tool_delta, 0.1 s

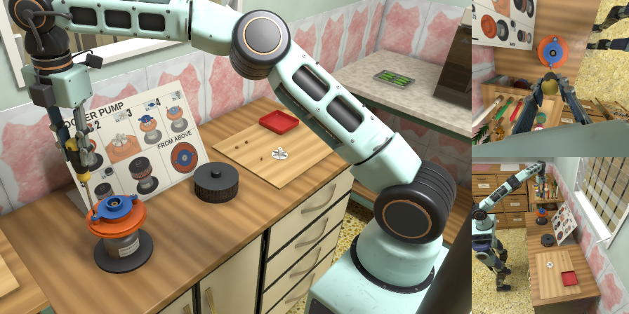R -306 449 625, -1 100 1, 94 1 -34, 31. Base. Camera 1637, 2 59 81, 100 -3 0

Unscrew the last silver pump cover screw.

R501501500500500554491 B500500500
